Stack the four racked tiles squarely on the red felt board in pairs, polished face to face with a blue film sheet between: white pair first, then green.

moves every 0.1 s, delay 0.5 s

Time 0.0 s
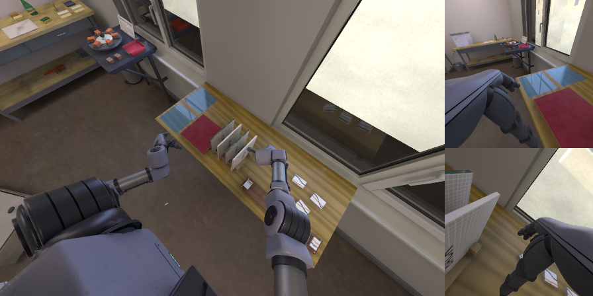C565 R561707335500600500569500573096t515488623i526605624m505606625r484606622l460602603e541611248 L429687350530587538572505431096t515512623i526395624m505394625r484394622l460398603e375627260

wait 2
Lr501511501l500502501
Lr504542494l505524507
Lr505563467l511553495
Lr503549448l512559467
Lr501521458l507537454
Lr500503480l501509467
Lr500501493l499498485
Lr500500495l500499494
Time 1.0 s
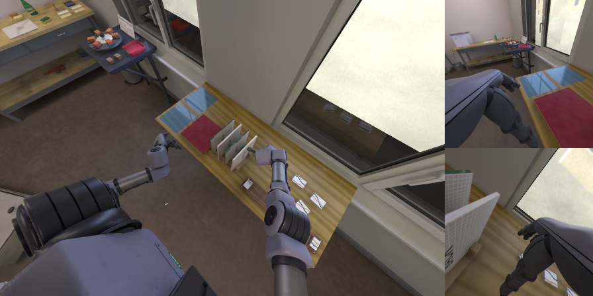C565 R561707335500600500569500573096t515488623i526605624m505606625r484606622l460602603e541611248 L429686350530587538572505431096t515512623i526395624m505394625r487425620l464414609e375627260

R503499500 L503497501t500497501i500503501m500504500
R509498499500501499500 L507493503t500493501i499507501m500507500
R519496498500502498500 L515488507499501500500t500490501i499510501m500510500l500500499
R528494496500503497500 L523482511t500489500i499510500m500510500
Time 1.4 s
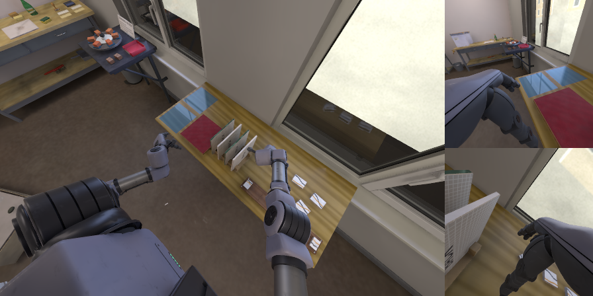C565 R561706335500600500569500573096t515488623i526605624m505606625r484606622l460602603e541611248 L429686350530587538572505431096t515512623i526395624m505394625r489460570l473463564e375627260

R537491495501503496500 L532476516499502501500t500490500i499509500m500511500
R544488494501504495500 L538474518t500490500i499510500m500511500
R546487493500504495500 L540474519499502500500t500490500i499510500m500511500
R547486492500505495500 L541474519499502500500t500489500i499510500m500511500
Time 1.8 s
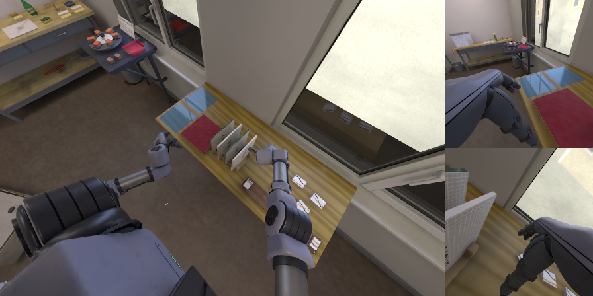C565 R564706334501600500569499572096t515488623i526605624m505606625r484606622l460602603e542611248 L431685350530587538572505431092t515507624i525401626m505399625r489460566l473462560e375628260

R547485491500505495500 L540474519499502501500t500489500i499510500m500511500
R547484491501505495500 L541475519t500490500i499510500m500511500
R545484490501505495500 L541476519499501501500t500490500i499506500m500505500
R545483489501505495500 L541476520499502500500t500492500i499506500m500505500
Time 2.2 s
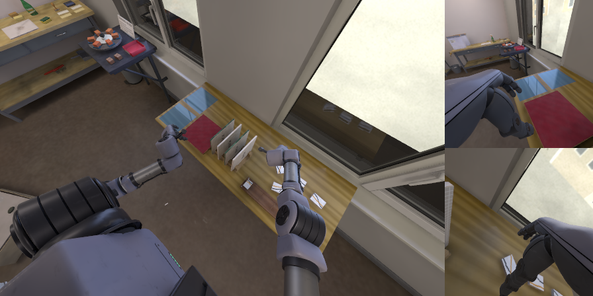C565 R580702332507600501573495568096t515488623i526605624m505606625r484606622l460602603e548608248 L445675357530588536571505429065t515494624i524414626m505413625r489460566l473462559e386636264

R545481488500505495500 L541475520499502500500t500497500i500504500m500504500
R544481488500505496500 L541476519499502501500t500501500m500501500
R543481487501505496500 L542477519499502501500t500493499i500506499m500504499r500499499l500500499
R543481486501504495500 L541478520t500499500i500501500m500501500r500499500l500501500
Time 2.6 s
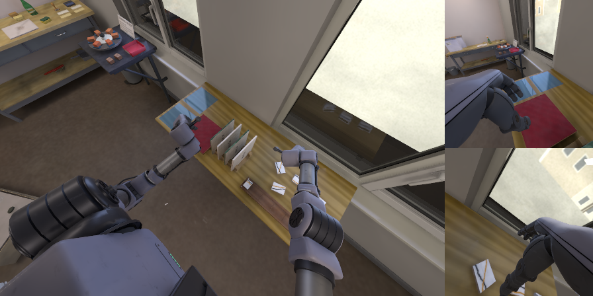C566 R601697327514599501576489564096t515488623i526605624m505606625r484606622l460602603e557606244 L462665362530589534569504428039t515481624i523426626m505427625r489460566l473462559e410649267

R542478486501504495500 L542477521499501500500t500496499i500502499m500503499l500501500
R541479485501505496500 L541478520499502500500t500502500i500498500m500499500l500500501
R542477483501506496500 L542478520499502501500r500501500
R540477483501505495500 L542479519499502501500
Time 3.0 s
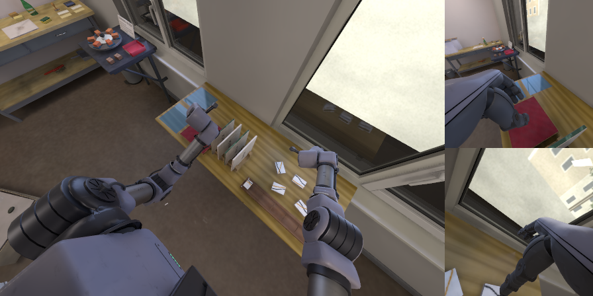C565 R618688323520598500580484557096t515488623i526605624m505606625r484606622l460602603e562602243 L479654372531590531566503425031t515476624i522431626m505430625r489460566l473462559e435651279

R539476482501505495500 L543479520499502500500
R538476482501505496500 L542481520
R536477482501505496500 L543483520499501500500
R532479483501505496500 L544484521499502500500
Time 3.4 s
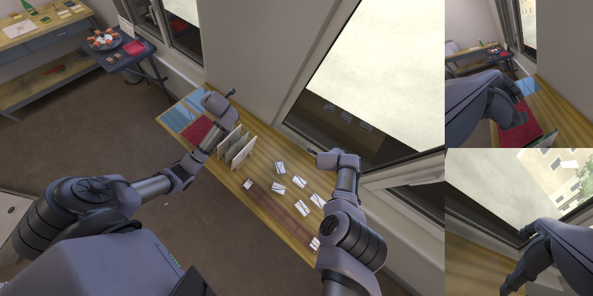C565 R636679317526596500583477551096t515488623i526605624m505606625r484606622l460602603e569597240 L497645381531591529565502424026t515473624i522433625m505432625r489459566l473463560e457645287

R524484487 L542487520499502500500
R516489492500502498500 L537494518499502500500
R509495495500501499500 L529500514
L519503509
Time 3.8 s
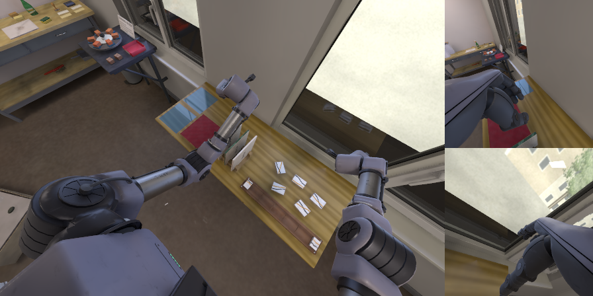C565 R653669309532595500585471545096t515488623i526605624m505606625r484606622l460602603e575593237 L514637389531591527563501422028t515474624i522432625m505432625r489460566l473463560e475634295

L510503504500500500500
R499500500 L504502502
hold
hold
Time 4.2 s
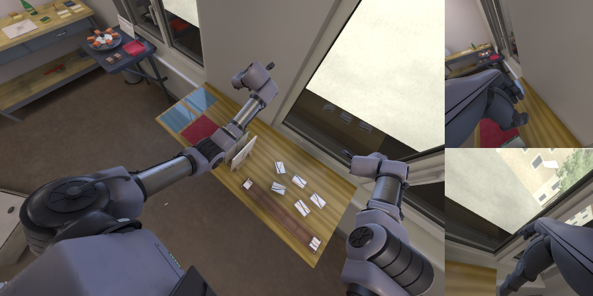C566 R663664303536593499585468542096t515488623i526605624m505606625r484606622l460602603e581592232 L532634394531592524561500421028t515474624i522432625m505432625r489460566l473463560e489621299

hold
B497497502
B489489507
B477479515
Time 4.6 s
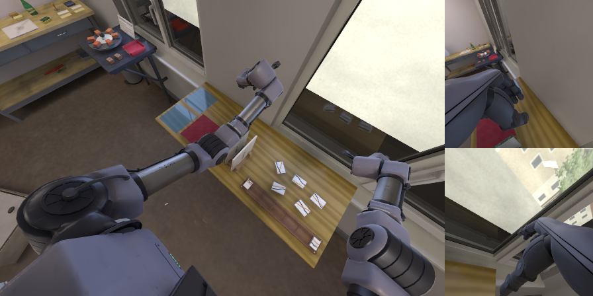C565 R662663304536593499585468541096t515488623i526605624m505606625r484606622l460602603e579591233 L535633398531592524561500420028t515474624i522432625m505432625r489460566l473463560e490615303

B467469522
L499502498 B461462526
B458459528
B457459528
B461463526
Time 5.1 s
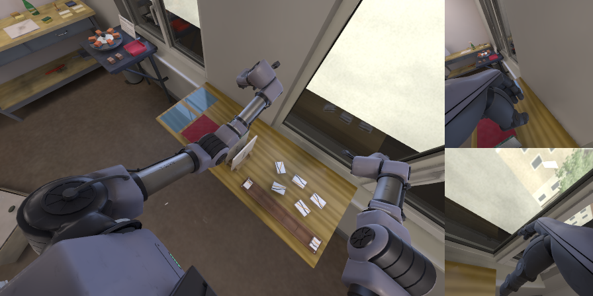C566 R663663303536593499585468542096t515488623i526605624m505606625r484606622l460602603e581591231 L535634395531592524562500421028t515474624i522432625m505432625r489460566l473463560e491616299

B468470521
B478479515
B490490507
hold
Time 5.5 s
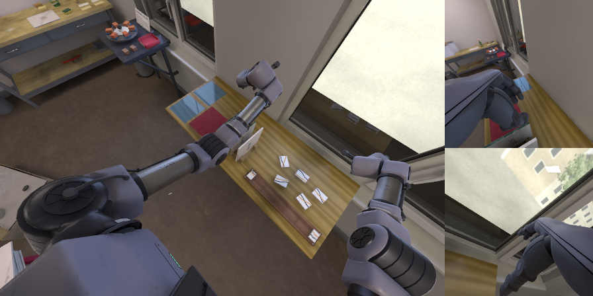C565 R660665301536593499585468542096t515488623i526605624m505606625r484606622l460602603e578593230 L531636394531592524562500421028t515474624i522432625m505432625r489460566l473463560e488618298

hold
hold
hold
hold
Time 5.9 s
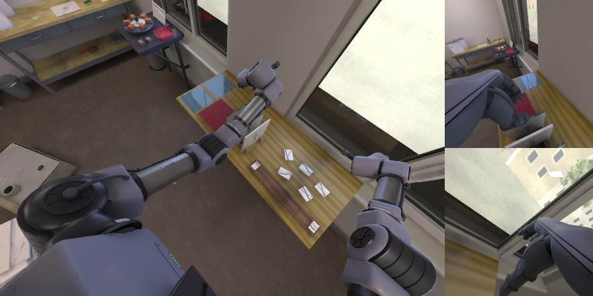C565 R663663302536593499585468542096t515488623i526605624m505606625r484606622l460602603e581590231 L534634394531592524562500421028t515474624i522432625m505432625r489460566l473463560e491615299

hold
R500502500e500502500 L500502500
R500507500e500507500 L500507500e500507500
R500513500e500513500 L500513500e500513500
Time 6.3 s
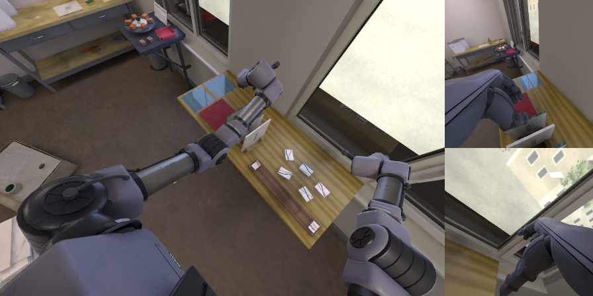C565 R660658304536593499586468540096t515488623i526605624m505606625r484606622l460602603e577586234 L534629399531592524560500420028t515474624i522432625m505432625r489460566l473463560e488611304

R500519500e500519500 L500519500e500519500
R500523500e499527499 L500523500e500523500
R500529500e497543495 L500528500e499525499
R500527500e497539495 L500527500e499524499
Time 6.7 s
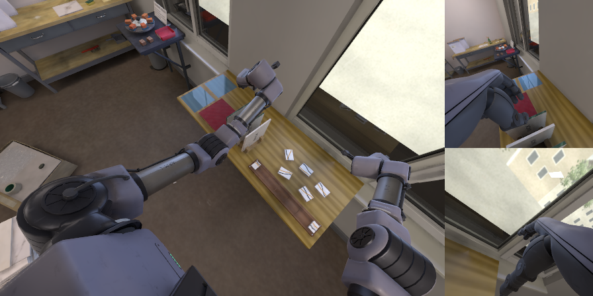C565 R663663303536593499585468542096t515488623i526605624m505606625r484606622l460602603e581590231 L535634396531592524561500421028t515474624i522432625m505432625r489460566l473463560e491615300

R500527500e498534497 L500527500e499525499
R501521501e500522500 L500522500e500523500
R500522500e501520501 L500521500e500523500
R500522500e500522500 L500522500e500522500
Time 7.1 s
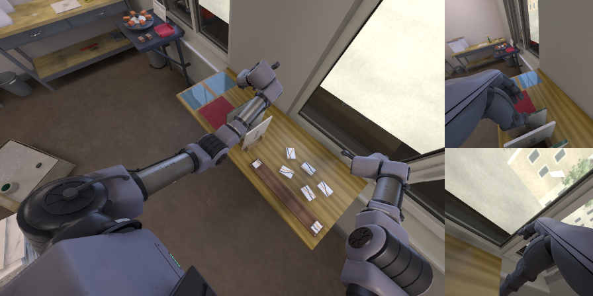C565 R668664304535593499586468541096t515488623i526605624m505606625r484606622l460602603e585591233 L541635398531592524561500420028t515474624i522432625m505432625r489460566l473463560e496615303

R500522500e499524499 L500522500e500522500
R500523500e500524500 L500523500e500522500
R500521500e500521500 L500521500e500522500
R500521501e500520500 L500521500e500521500
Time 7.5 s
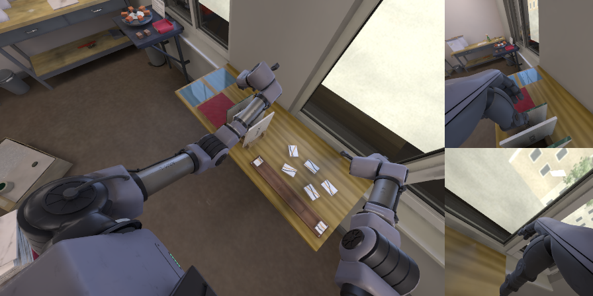C565 R663663301536593499586468540096t515488623i526605624m505606625r484606622l460602603e579594230 L536634396531592524560500420028t515474624i522432625m505432625r489460566l473463560e491613301

R500522500e500523500 L500522500e500522500
R500522500e500520500 L500522500e500522500
R500521500e500520500 L500521500e500521500
R501520501e500520500 L500521500e500521500
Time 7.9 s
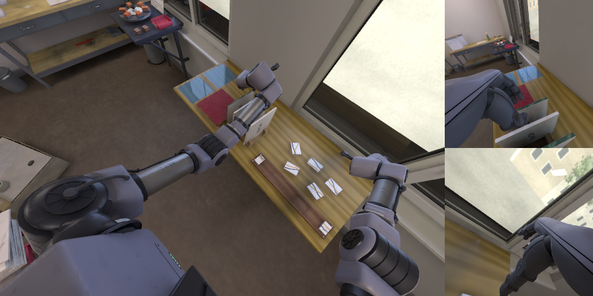C564 R663661307536593499585468541096t515488623i526605624m505606625r484606622l460602603e580591235 L535631401531592524561500421028t515474624i522432625m505432625r489460566l473463560e491611305

R500521500e501518501 L500521500e500522500
R500519500e503508504 L500518500e501521501
R500513500e503500505 L500512500e501516501
Re502499503 L500506500e501509501
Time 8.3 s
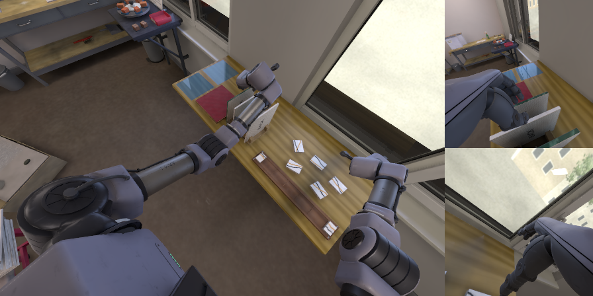C565 R662665303536593499585468541096t515488623i526605624m505606625r484606622l460602603e579595231 L535636397531592524561500421028t515474624i522432625m505432625r489460566l473463560e490615302

R500501500 L500502500
hold
hold
hold
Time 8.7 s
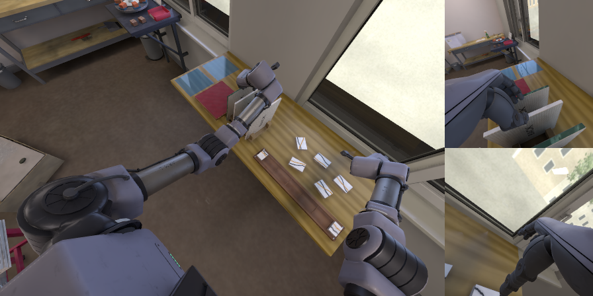C565 R661665302536593499585468541096t515488623i526605624m505606625r484606622l460602603e579594231 L533636396531592524561500421028t515474624i522432625m505432625r489460566l473463560e489617300

R500501500 L500501500
L500505500
L501511500
L501519500
L501524499500499500500t500499500i500502500m500501500
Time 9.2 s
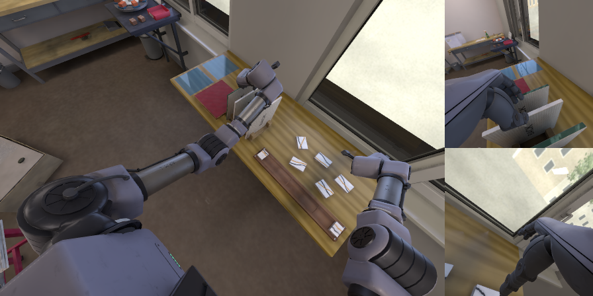C565 R666662302536593499585468541096t515488623i526605624m505606625r484606622l460602603e583590231 L538633395531592524561500421028t515474624i522432625m505432625r489460566l473463560e494615300

L500526499t500496500i500505500m500504500
L500524499
L500517500t500497500i500505500m500504500
L500510501t500497500i500505500m500504500
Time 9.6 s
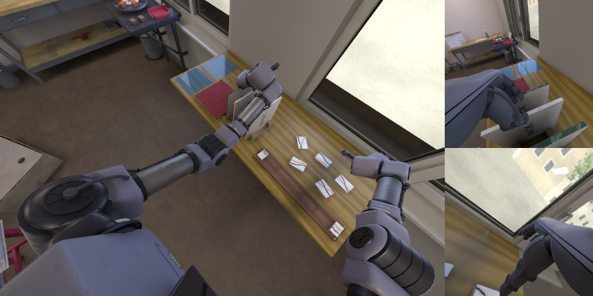C565 R666663302536593499585468541096t515488623i526605624m505606625r484606622l460602603e583591231 L538635395531592524561500421028t515474624i522432625m505432625r489460566l473463560e494616300

L500505501t500497500i500505500m500504500
L500502500t500497500i500505500m500504500
Lt500497500i500505500m500504500
Lt500502500i499505500m500504500
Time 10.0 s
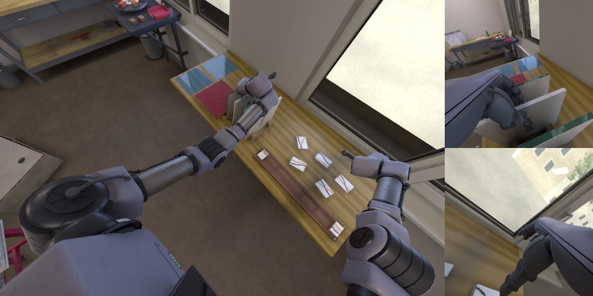C565 R666663302536593499585468541096t515488623i526605624m505606625r484606622l460602603e583591231 L539645395531592524562500421021t515471624i522436625m505435625r489460566l473463560e492618298

Li499506500m500504500
Lm500504500
Li500501499m500504500
Lm500504500
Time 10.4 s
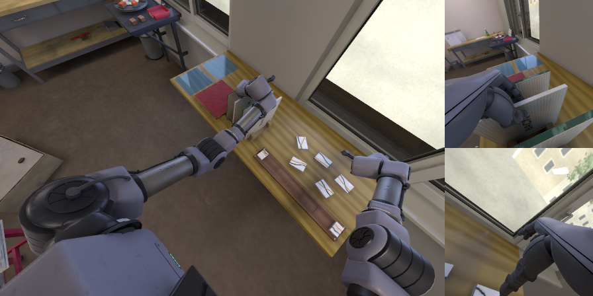C565 R666663302536593499585468541096t515488623i526605624m505606625r484606622l460602603e583591231 L539648395531592524562500421013t515469624i521442625m505439625r489460566l473463560e492619298

Lt500493499i500506498m500502499l500500499
Lt502478493i499513495m500508495r500499498l500500498
L500500500t504466485i498520492m500514491r500500497l500500497
L500497500t504466485i498520491r500500497
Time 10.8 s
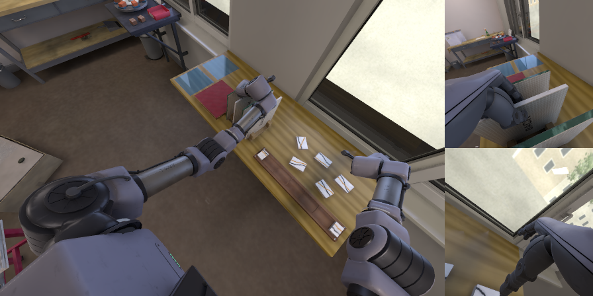C565 R666663302536593499585468541096t515488623i526605624m505606625r484606622l460602603e583591231 L539648395531592524562500421010t515471624i521447626m505445625r489460566l473463560e492619298

L500491500t503475490i499516493m500510494r500500497l500500498
L500482500t503473489i499517492r500500497l500500498
L500472501t504469486i498519491m500512493r500500497l500500498
L501460503t506466484i498520490m500513492r500499497l500500498
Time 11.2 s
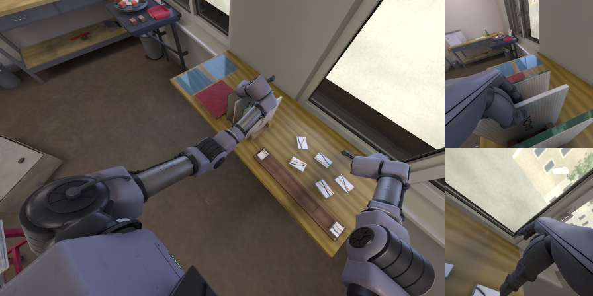C565 R666663302536593499585468541096t515488623i526605624m505606625r484606622l460602603e583591231 L539648395531592524562500421006t515469624i521449625m505448624r489460565l473463559e492619298

L501452502t506464482i498521489m500514492r500499497l500499498
L500448501l500499498
L500448501m500513492r500499498l500499498
L500449501
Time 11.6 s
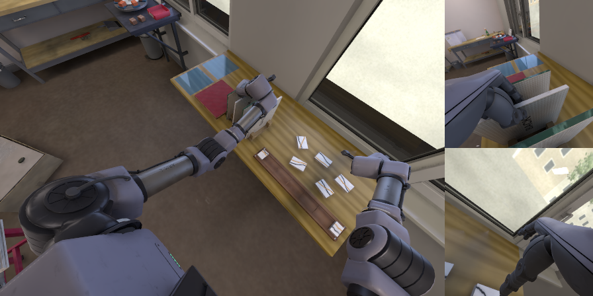C565 R666663301536593499585468541096t515488623i526605624m505606625r484606622l460602603e583591231 L538647395530592523562500421005t514468624i521449626m505448624r489460561l473463556e493618298

L500446501
L500445501t507465483m500515491r500499499l500499499
L500447501
L501451501
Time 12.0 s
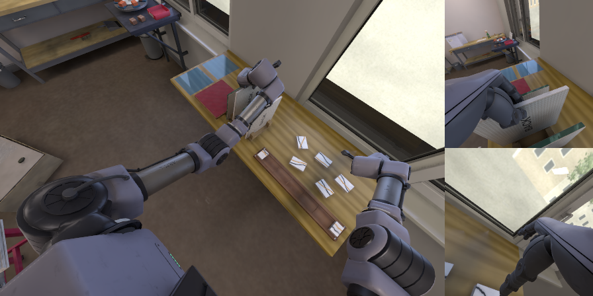C565 R666663302536593499585468541096t515488623i526605624m505606625r484606622l460602603e583591231 L538630395530592524562500421004t514468624i521449625m505448624r488459557l473462553e495613301

L500457501
L500467501
L500477501
L500488500
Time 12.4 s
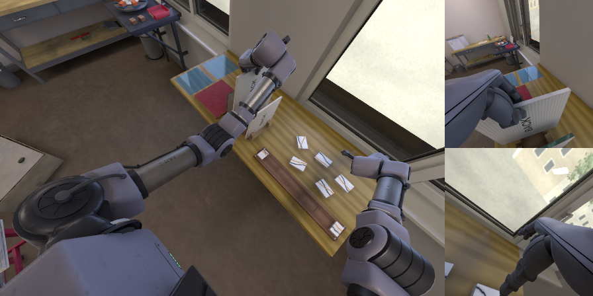C565 R666663302536593499585468541096t515488623i526605624m505606625r484606622l460602603e583591231 L538610395530592524562500421004t513467624i521449625m505448624r488458556l473461552e498604304

hold
hold
Lt508465483i498522489m500514492l500499499
L500496501
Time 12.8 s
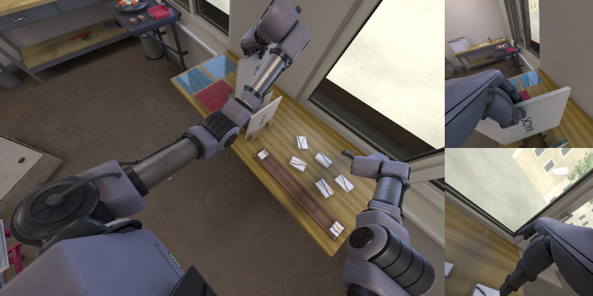C565 R666663302536593499585468541096t515488623i526605624m505606625r484606622l460602603e583591231 L538593395530592524562500421004t514467624i521449625m505448624r488457555l472460551e501594307

hold
L500496502
L500495503
hold
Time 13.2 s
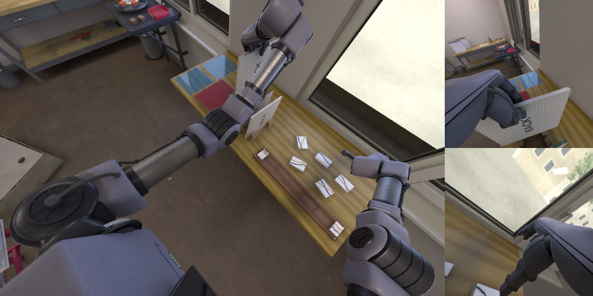C565 R666663302536593499585468541096t515488623i526605624m505606625r484606622l460602603e583591231 L538591395530592524562500421004t514467624i521449625m505448624r488457555l472460551e501592307

hold
hold
B500501500
B501505500
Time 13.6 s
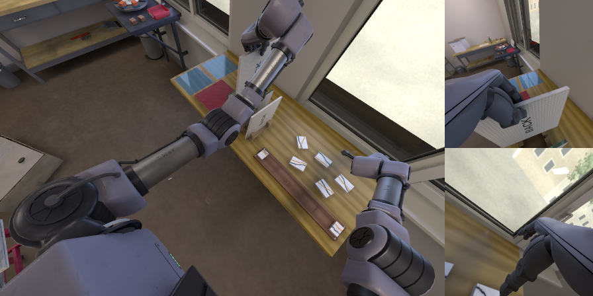C565 R666663302536593499585468541096t515488623i526605624m505606625r484606622l460602603e583591231 L539591395530592524562500421004t514468624i521449626m505448624r488457555l472459550e501592308

B503515500
B505527500
Lt508465483i498523488m500513493 B506539499
B507548499
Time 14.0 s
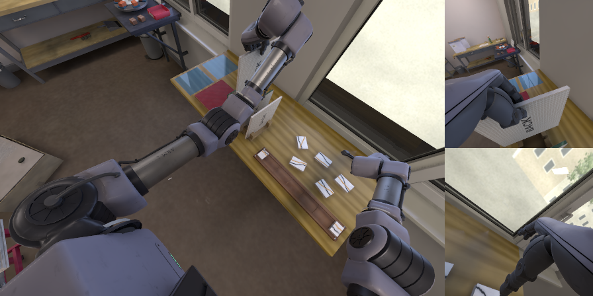C565 R666663302536593499585468541096t515488623i526605624m505606625r484606622l460602603e583591231 L539591396530592524562500421004t514468624i521449626m505448624r488457555l472459550e501592308

B509556499
B510562500
B511567500
B511569499
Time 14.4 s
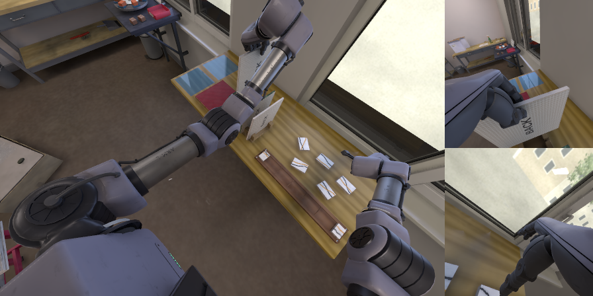C565 R665660304536593499585468542096t515488623i526605624m505606625r484606622l460602603e582588233 L536588397530592524563500422004t515467624i521449626m505448624r488457555l472459550e500589309

L500496501 B511568499
B510565499
B509559500
B508552499
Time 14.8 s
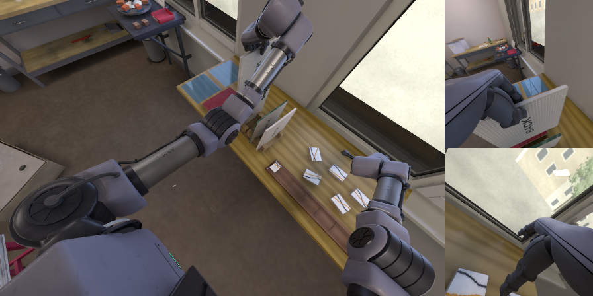C565 R659660308536593499585468542096t515488623i526605624m505606625r484606622l460602603e576588237 L531589401530592524562500422004t515468624i521449626m505449624r488457555l472459550e494590313

B507544499
B506535499
B504522500
B502510500
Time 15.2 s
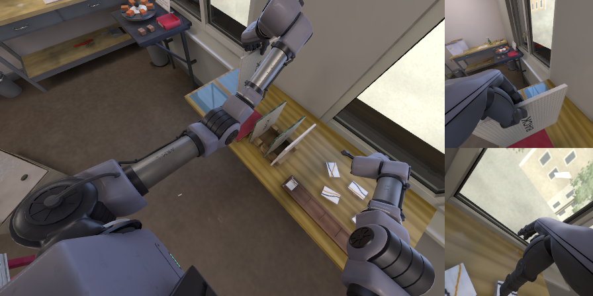C565 R657661305536593499585468541096t515488623i526605624m505606625r484606622l460602603e575589234 L530589399530592524562501421004t515468624i521449626m505449624r488457555l472459550e493590311

hold
hold
Li498524487m500511493
hold
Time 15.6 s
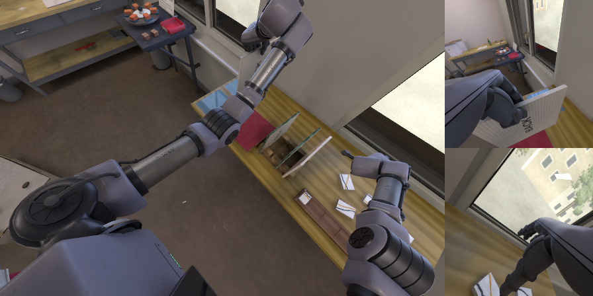C565 R667662303536593499586468541096t515488623i526605624m505606625r484606622l460602603e585590233 L541590398530592524561501421004t516468624i521449626m505449624r488457555l472459550e503591310

hold
hold
hold
L501498500500502500500
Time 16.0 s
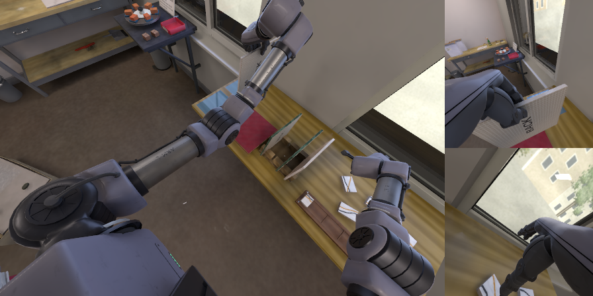C565 R663662302536593499585468542096t515488623i526605624m505606625r484606622l460602603e581590231 L535590395530592524562500422004t516468624i521449626m505449624r488457555l472459550e498591308

L502500499500505500500
L504504498500510500500
L505507497500514499500
L507511496500517499500t506464483m500510495
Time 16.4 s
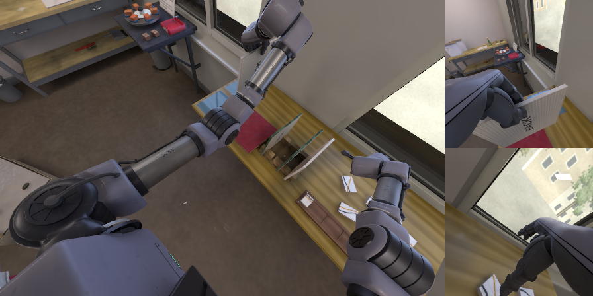C565 R663662303536593499585468542096t515488623i526605624m505606625r484606622l460602603e581590231 L535590396530592524562500422004t516468624i521449626m505449624r488457555l472459550e498591308

L507512496500518500500
L507513496500519500500
L507513497501519499500
L507513497501519499500
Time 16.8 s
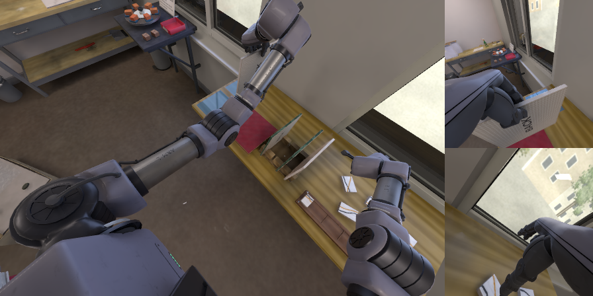C565 R663662303536593499585468542096t515488623i526605624m505606625r484606622l460602603e581590231 L536591395532592522556501417004t516468624i521449626m505449624r488457555l472459550e498593307

L507513497500519500500
L507513497500519500500
L507513498500519499500
L507514497500519499500
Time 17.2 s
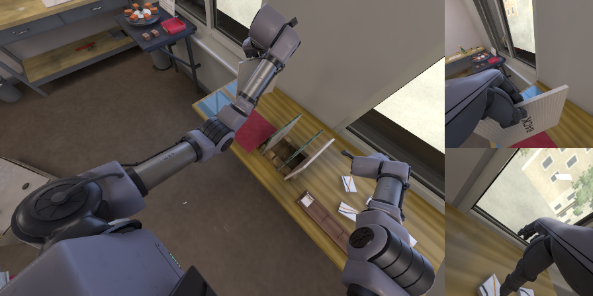C565 R663662303536593499585468542096t515488623i526605624m505606625r484606622l460602603e581590231 L539598393536592513533501406004t515468624i521449626m505448625r488457555l472459550e494601306

L507514498500519499500
L507514498500519500500
L507513498500519500500
L507513498500519499500
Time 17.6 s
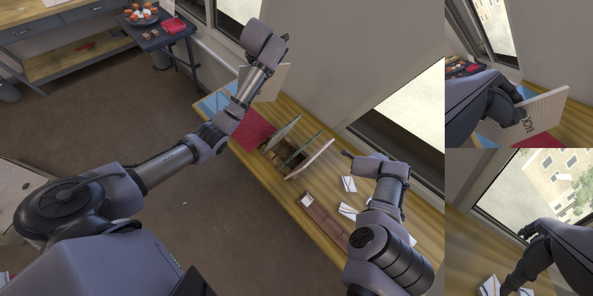C565 R663662303536593499585468542096t515488623i526605624m505606625r484606622l460602603e581590231 L542605391539592504506501400004t515468624i521449626m505448625r488457555l472459550e490607306

L507514497500519499500
L506514498500519500500
L507514498500519500500
L507513499500518499500
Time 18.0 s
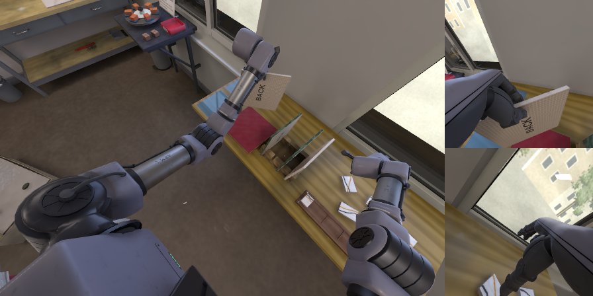C565 R663662303536593499585468542096t515488623i526605624m505606625r484606622l460602603e581590231 L545613389538592493479501402004t515468624i521449626m505448625r488457555l472459550e486610308

L506513499500518499500
L506514499500517500500i498525487m500511494
L505515499500515500500
L503516500500511500500
